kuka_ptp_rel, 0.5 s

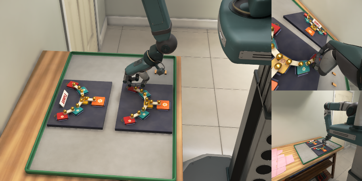R joints 4 70 128 -54 1, 427 -13 34, -1 1 -100, 100 -8 -1, 0, tips 18 39 102, 20 51 103, 5 40 63. Torso joints 875. Base. Camera 317 1045 945, 8 -75 -66, -100 -10 -1

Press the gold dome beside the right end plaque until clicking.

PTP_REL {A1 -0.40, A2 -3.96, A3 3.05, A4 0.93, A5 0.21}
